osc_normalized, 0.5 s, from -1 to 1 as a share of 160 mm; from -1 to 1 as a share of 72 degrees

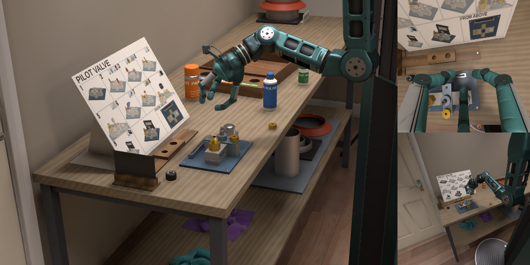R 383 -216 987, 40 -29 -87, -91 -21 -35, 39, tips 0 -28 152, 24 14 152, -24 14 152. Base. Camera 1010 1365 1636, -32 -86 -40, -93 36 -3

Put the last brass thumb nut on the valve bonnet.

[0.011, -0.046, 0.008, -0.016, -0.026, -0.003, 0.47, 0.000, 0.000, 0.000, 0.000, 0.000, 0.000, 0.000, 0.000, 0.000, 0.000, 0.000, 0.000]
